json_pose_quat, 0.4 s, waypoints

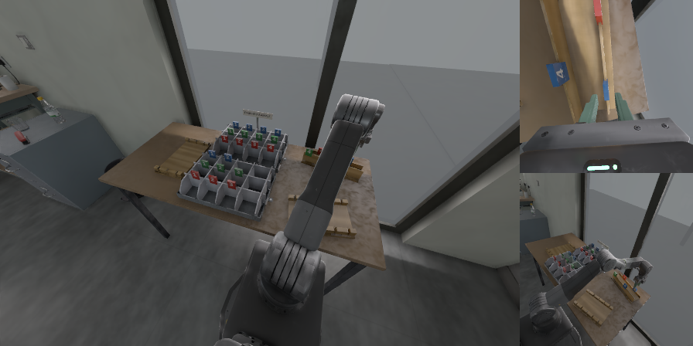R 751 -207 104, 1 0 -100, 98 -20 1, 31. Base. Head 19 46. Camera -91 25 691, 66 23 -72, 33 -95 0
{"arm": {"position": [0.751, -0.207, 0.104], "rotation": [0.001, 0.775, 0.632, 0.004], "gripper": 0.031}, "base": [0.000, 0.000, 0.000], "head": [0.332, 0.803]}

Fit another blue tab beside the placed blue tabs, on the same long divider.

{"arm": {"position": [0.750, -0.206, 0.053]}, "head": [0.331, 0.803]}
